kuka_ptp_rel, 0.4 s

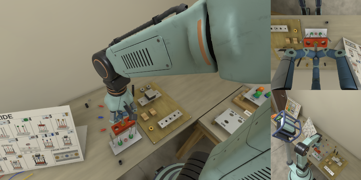R joints -14 -11 128 -3 57 -45, 288 68 257, -1 -1 -100, 50 87 -1, 2, tips 0 -9 132, 8 5 132, -7 5 132. Torso joints 278. Base. Camera 39 167 696, 56 -37 -74, -55 -84 0

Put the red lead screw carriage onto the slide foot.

PTP_REL {A1 0.02, A2 1.09, A3 1.25, A4 -0.29, A5 -2.37, A6 0.22}
GRIP(9.0)
